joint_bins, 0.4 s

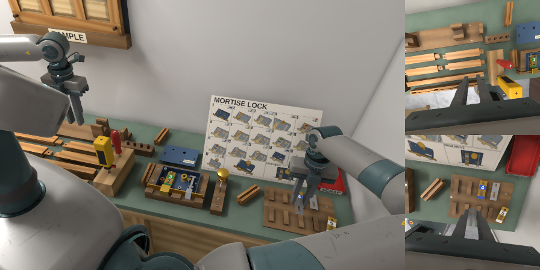R joints 107 55 -118 99 97 -75 25, 606 -386 100, 0 -1 -100, 28 -96 1, 26. L joints 130 72 -117 129 -74 92 70, 426 384 232, -1 0 -100, 28 -96 0, 24. Torso joints 688. Base. Camera -41 -332 805, 69 34 -64, 47 -88 5

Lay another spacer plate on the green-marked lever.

126 102 132 151 125 134 176 43 128 128 128 128 128 128 128 49 129 128 128 128
